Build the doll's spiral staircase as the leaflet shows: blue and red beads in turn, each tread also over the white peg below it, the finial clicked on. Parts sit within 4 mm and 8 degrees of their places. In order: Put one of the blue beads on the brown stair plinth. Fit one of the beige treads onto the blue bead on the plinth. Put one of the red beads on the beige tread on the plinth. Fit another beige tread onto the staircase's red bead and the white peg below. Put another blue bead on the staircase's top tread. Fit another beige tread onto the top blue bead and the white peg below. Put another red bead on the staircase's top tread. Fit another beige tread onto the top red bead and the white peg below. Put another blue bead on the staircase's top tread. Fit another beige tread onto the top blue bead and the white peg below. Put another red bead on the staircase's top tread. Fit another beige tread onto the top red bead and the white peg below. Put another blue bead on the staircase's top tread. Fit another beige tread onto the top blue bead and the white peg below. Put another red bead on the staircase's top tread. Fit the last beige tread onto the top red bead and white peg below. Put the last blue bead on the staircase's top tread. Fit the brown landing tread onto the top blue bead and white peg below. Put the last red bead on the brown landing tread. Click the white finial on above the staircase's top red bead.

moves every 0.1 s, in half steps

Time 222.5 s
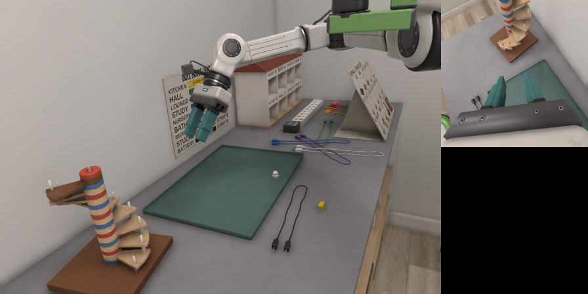C522 R480571441454580461434499575036e587520486

R588550571498500499500
R586550570498502499500
R586552567
R586554567
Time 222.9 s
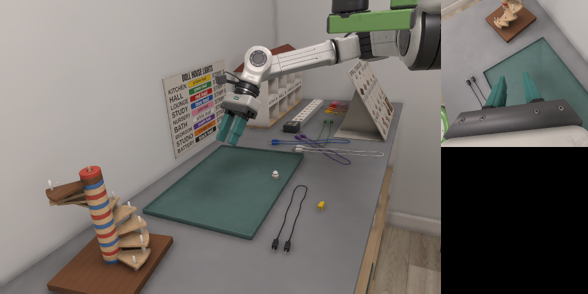C522 R497581454454580460434500576036e609529483

R583556568500502500500
R583558568
R582560565e564530471
R580560564501502498500
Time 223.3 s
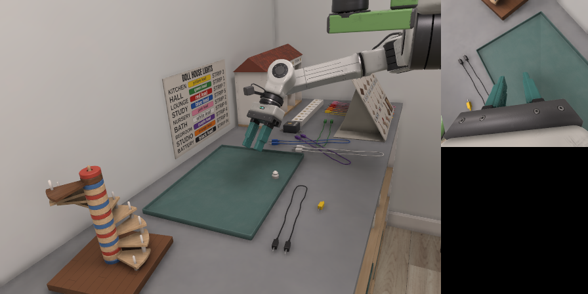C522 R517595470453579461435500576036e625538477

R571558556
R560554548
R541546534
R524534519
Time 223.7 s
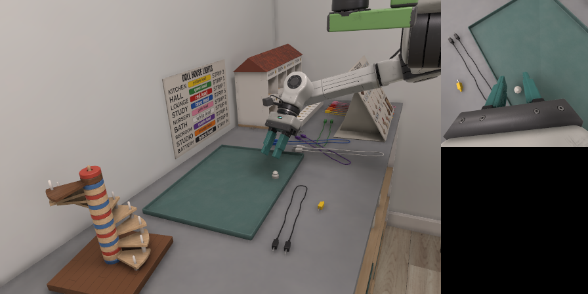C522 R530606481454580461436500577036e632544472

R511518509
hold
R500500500
hold
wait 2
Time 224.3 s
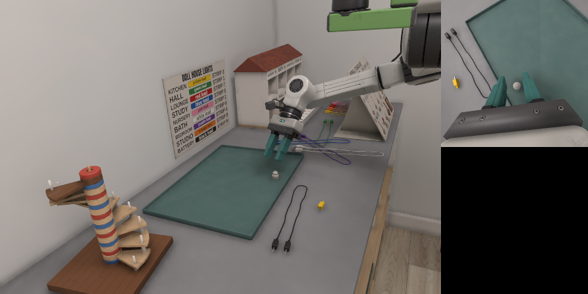C522 R532609482454580461436500577036e633545472

R501516498
R501532498
R499546497
R500548500
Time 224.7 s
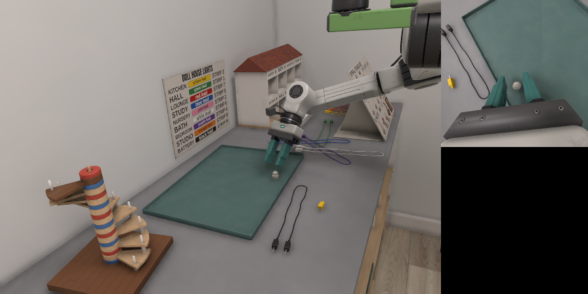C522 R532615481454580461436500577036e632548471

R500542500
R500528500
R500514500
hold
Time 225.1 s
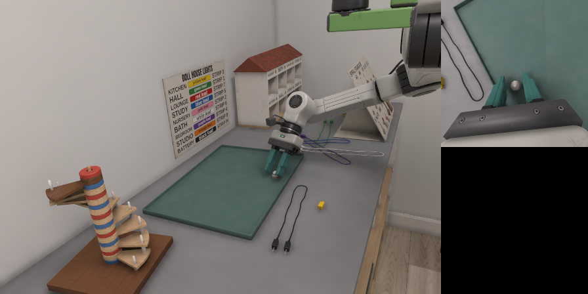C522 R532621481454580461436500577036e630552470

hold
R500498500500500500472
hold
hold
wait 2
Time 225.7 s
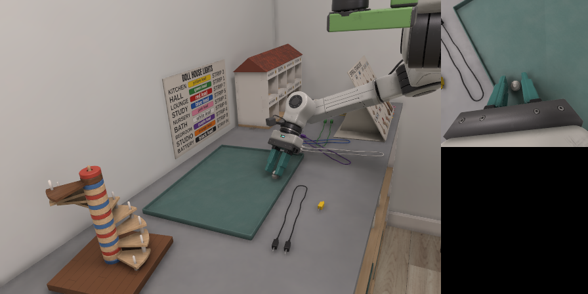C522 R531622481454580461436500577026e630552470

hold
hold
hold
hold
hold
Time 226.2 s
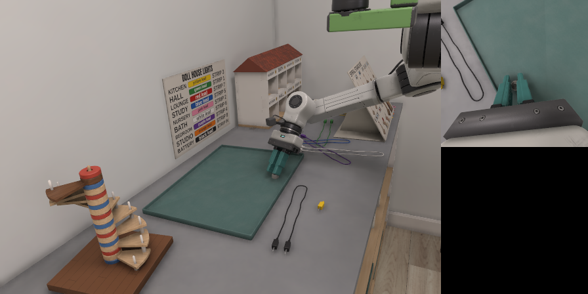C522 R531622481454580461436500577015e630552470

R500476500
R499448497
R490422489
R476406478
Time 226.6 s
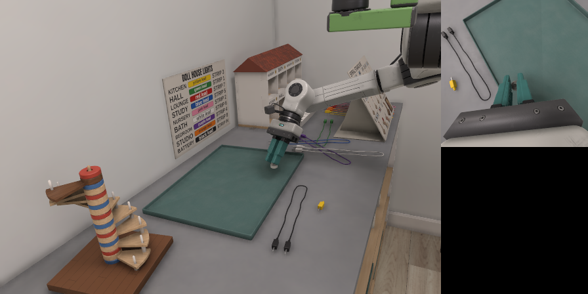C522 R530609480454580462436500577015e632546471

R454404463
R437412449
R425422439500498500500
R422430435
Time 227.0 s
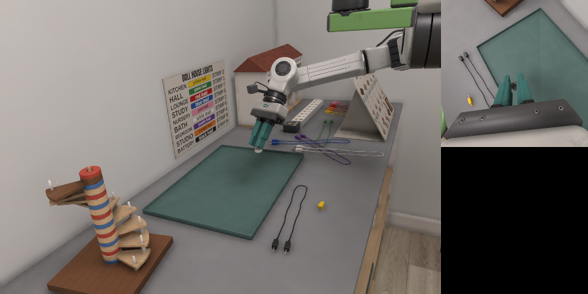C522 R516591469454580461435500576015e626535478

R419436433499498502500
R415440431499498502500
R414444430
R414448430500498500500
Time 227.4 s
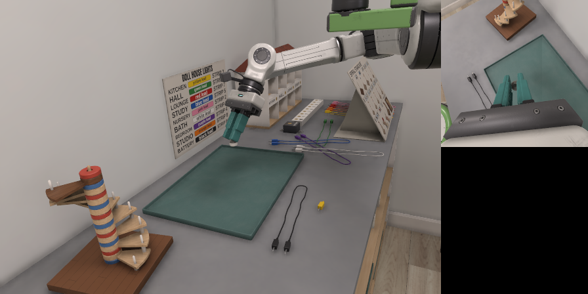C522 R498578454455580461434500575015e609527484

R414450430
R412452429
R411454426499498502500
R411456426
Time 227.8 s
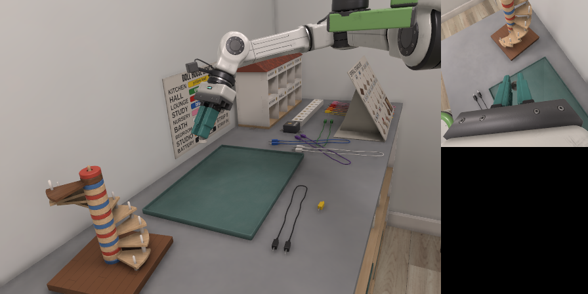C522 R481570440455580460433500574015e587519486

R410458428
R410460425
R408466424502498501500
R408468424
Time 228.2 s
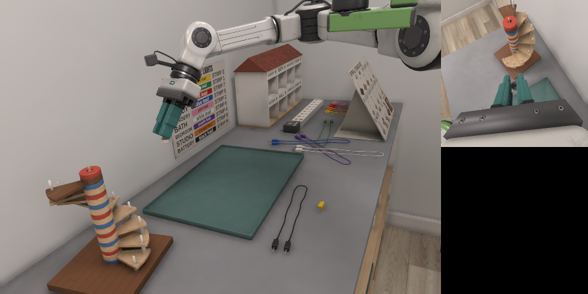C522 R461561424456580459433500574015e563512481

R408470424
R407474426
R409482427499498502500
R412490429
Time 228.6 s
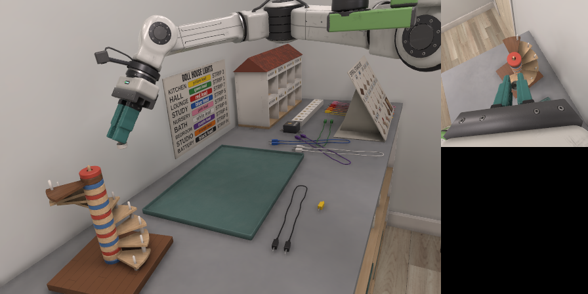C522 R439556406456580458431500573015e541509470

R425500439
R441506451
R460510469
R476508481
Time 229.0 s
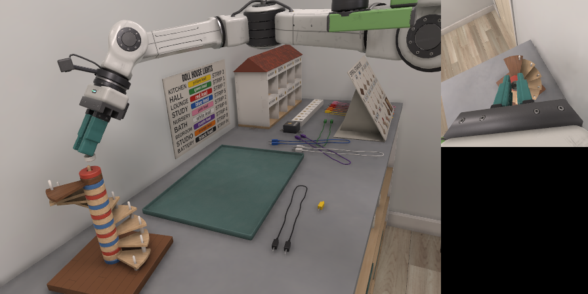C522 R427557396456580459431500573015e527510459

R490504494
hold
hold
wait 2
R501502498
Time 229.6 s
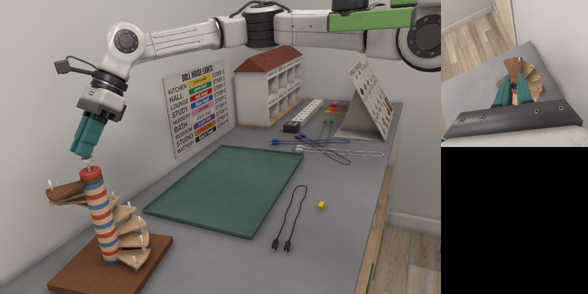C522 R427558396456580459432500573015e526510458

R500504496
R499506497
R500508500
R502510501
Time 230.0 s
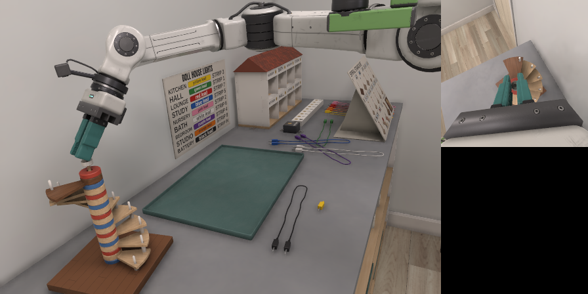C522 R427559396456580459431500573015e526511458

R502510501
R500510500
R500514500
R500512500
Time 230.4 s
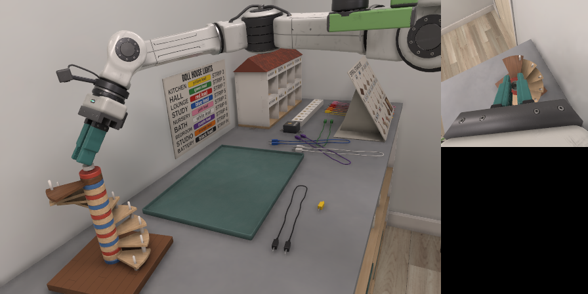C522 R427561395456579458432500573015e526512458

R500512500
R500516500e500502500
R500520500e500502500
hold
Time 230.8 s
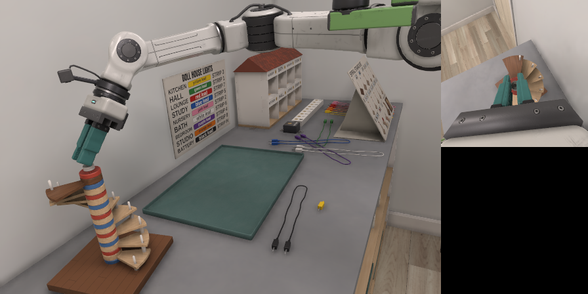C522 R427561395455579458432500573015e526512458

R499520502
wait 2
R500508500
R500498500
R500496500
hold
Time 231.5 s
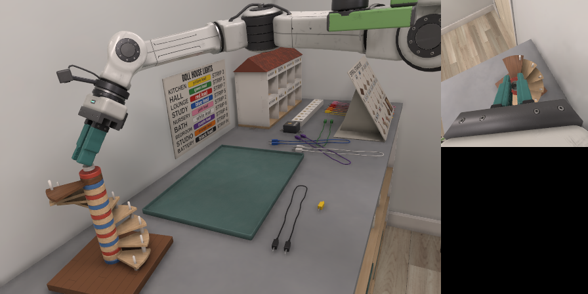C522 R427562395456580458432500573015e526512458

hold
hold
hold
R500498500
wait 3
R500498500500500500521
hold
hold
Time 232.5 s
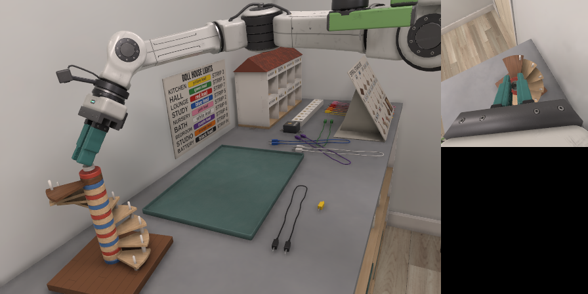C522 R427561395456580459432500573020e526511458

hold
hold
hold
R505494503
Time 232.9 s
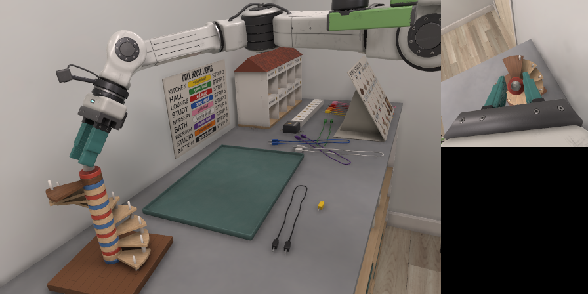C522 R427561395456580459431500573036e526511458

R515474514
R526450527
R535430535
R540424538
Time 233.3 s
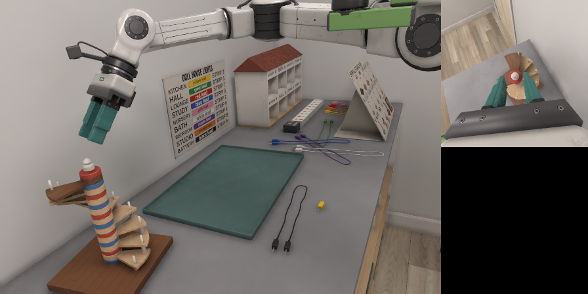C522 R432552400456580459432500573036e531506462

R540426538
R534438532
R526454523
R517472515
